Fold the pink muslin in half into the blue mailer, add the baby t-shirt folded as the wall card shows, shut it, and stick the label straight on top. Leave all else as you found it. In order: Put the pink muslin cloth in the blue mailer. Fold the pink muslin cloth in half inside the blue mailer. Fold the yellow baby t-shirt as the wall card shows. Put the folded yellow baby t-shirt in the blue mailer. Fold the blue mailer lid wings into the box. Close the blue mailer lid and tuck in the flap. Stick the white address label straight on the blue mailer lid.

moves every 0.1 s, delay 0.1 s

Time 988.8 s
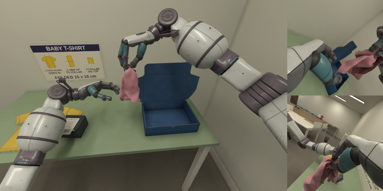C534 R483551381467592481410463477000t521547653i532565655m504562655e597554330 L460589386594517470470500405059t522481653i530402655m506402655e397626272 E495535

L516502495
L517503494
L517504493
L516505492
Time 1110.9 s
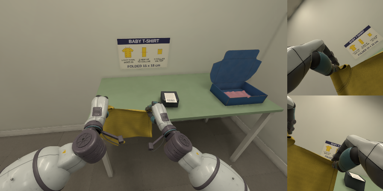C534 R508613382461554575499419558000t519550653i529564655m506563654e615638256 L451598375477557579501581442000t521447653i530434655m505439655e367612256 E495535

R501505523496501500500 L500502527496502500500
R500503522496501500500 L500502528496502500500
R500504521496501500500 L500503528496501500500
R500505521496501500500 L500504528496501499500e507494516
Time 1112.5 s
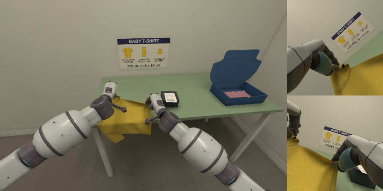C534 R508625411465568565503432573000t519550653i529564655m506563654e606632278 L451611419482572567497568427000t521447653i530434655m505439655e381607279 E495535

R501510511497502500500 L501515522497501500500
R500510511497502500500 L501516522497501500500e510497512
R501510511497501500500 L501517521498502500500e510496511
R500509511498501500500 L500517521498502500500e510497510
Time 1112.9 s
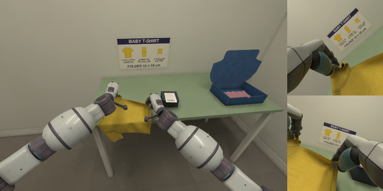C534 R508630416466571562505435576000t519550653i529564655m506563654e604631281 L451618428483575564495565424000t521447653i530434655m505439655e386605284 E495535

R501508509498501500500 L502517519498501500500
R500509507497501500500 L501516516498501501500
R501506507498501500500 L501512512498501500500
R500504505499501500500 L501508509
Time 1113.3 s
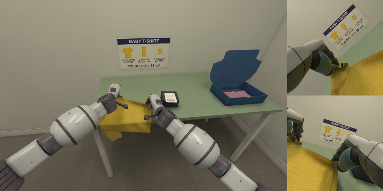C534 R508634420467573560506438578000t519550653i529564655m506563654e602631283 L452625436484576563493562422000t521447653i530434655m505439655e390606288 E495535

L500505504
L500501501
hold
hold
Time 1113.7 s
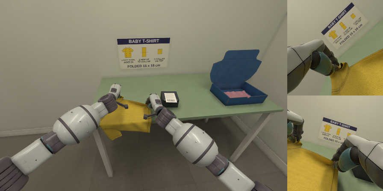C534 R508634421468573560506438578000t519550653i529564655m506563654e601631283 L452627438485577562494562422000t521447653i530434655m505439655e391606288 E495535

hold
hold
hold
hold
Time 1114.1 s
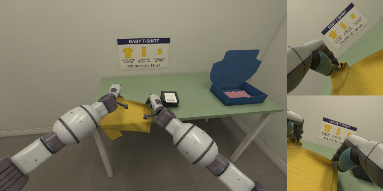C534 R508634421468573560506438578000t519550653i529564655m506563654e601631283 L452627438485577562494562422000t521447653i530434655m505439655e391606288 E495535

hold
hold
hold
hold
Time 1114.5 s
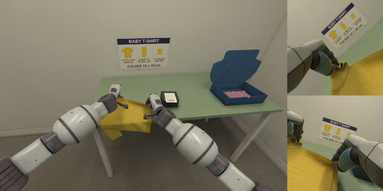C534 R508634421468573560506438578000t519550653i529564655m506563654e601631283 L452627437485577562494562422000t521447653i530434655m505439655e391606288 E495535

hold
hold
hold
hold
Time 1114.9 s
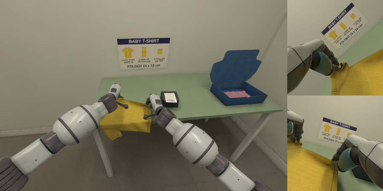C534 R508634421468573560506438578000t519550653i529564655m506563654e601631283 L452627437485577562494562422000t521447653i530434655m505439655e391606288 E495535

hold
hold
hold
hold
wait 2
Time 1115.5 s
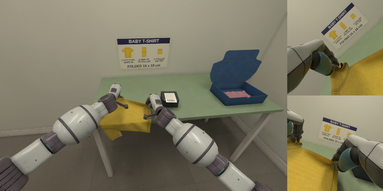C534 R508634421468573560506438578000t519550653i529564655m506563654e601631283 L452627437485577562494562422000t521447653i530434655m505439655e391606288 E495535

hold
hold
Rt506530487
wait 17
R500502501 L500503503499501501500
R501503503499501500500 L500505505
R501504505 L501508509499501500500
R500504506499501500500e498498505 L502510511499501500500
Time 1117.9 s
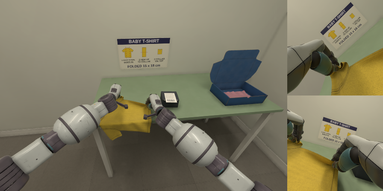C534 R508635422468573560507439579000t519550653i529563655m506563654e600631283 L452628439485577561493561421000t521446652i530434655m505439655e393606290 E495535

R500505507498501501500 L502511514499501500500
R501505508 L502511515499501501500
R501504509499502500500 L502511516499502501500e510494511
R501503509499502500500 L503511516498502500500
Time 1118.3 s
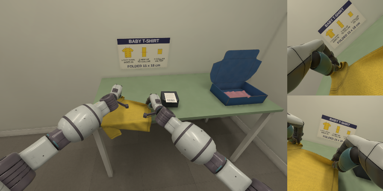C534 R508637424468574559509440580000t519550653i529563655m506563654e599631285 L453633445485578560491560420000t521446652i530434655m505439655e397605293 E495535

R501503510498502500500 L502509516
R502503510 L504508516499501500500
R502503510499501500500 L504508517499502501500
R502503510499501500500 L505507517
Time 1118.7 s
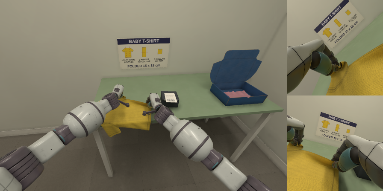C534 R509638429470575558510442581000t519550653i529563655m506563654e596630288 L454637452486580559489558419000t521446652i530434655m505439655e403603298 E495535

R501502510499501500500 L505505517499501500500
R502501509 L504504515
R502501507500501500500 L503503512500501500500
R502500505 L503503508
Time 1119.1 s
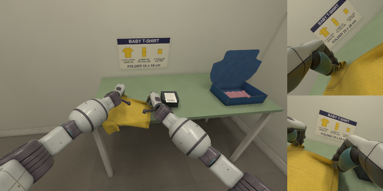C534 R510639433470576558511443581000t519550653i529563655m506563654e594629290 L456639458487580558488557419000t521446652i530434655m505439655e409601302 E495535

R500500503
L500499501
hold
hold
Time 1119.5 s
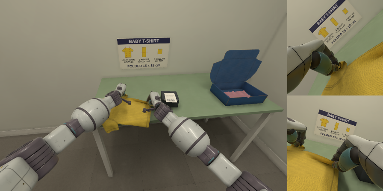C534 R510639434471576558512443581000t519550653i529563655m506563654e594629290 L457639460488580558488557419000t521446652i530434655m505439655e410601303 E495535

hold
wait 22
R501500499 L499497498
L499494494501500500500
R500500498502500500500 L498491489502499500500e487502493
